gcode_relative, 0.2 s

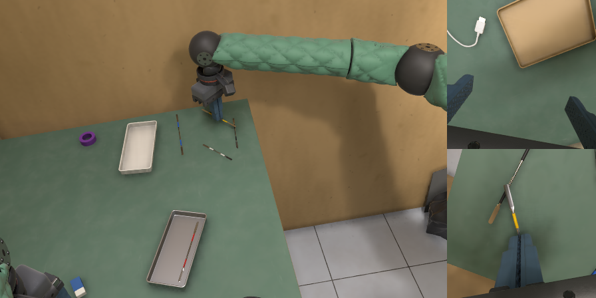R 981 -446 22, 0 0 -100, 30 96 0, 2. L 870 280 216, 0 0 -100, 0 100 0, 110. Camera 462 375 826, 38 -61 -69, -89 -44 -11

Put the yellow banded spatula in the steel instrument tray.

T1 G91 G1 X-3.2 Y19.0 Z21.6 A0.0 B0.1 C-3.0 S0.0
